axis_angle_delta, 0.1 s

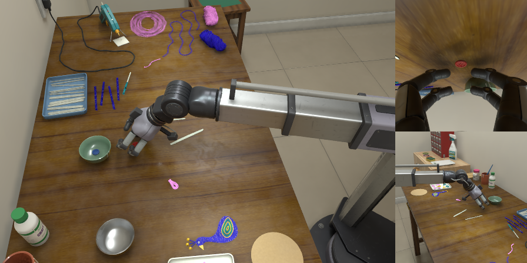R 455 -813 772, 28 -57 -77, 90 45 0, 33, tips 18 -25 130, 18 24 131, -18 24 130, -18 -24 130. Camera 822 -301 1521, -52 -37 -77, -59 81 1

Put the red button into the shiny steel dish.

position: 0.0 0.0 -0.1; rotation: 0.67 -0.01 0.75 0.3; gripper: 3.3; thumb: 0.0 0.0 0.0; index: 0.0 0.0 0.0; middle: 0.0 0.0 0.0; ring: 0.0 0.0 0.0
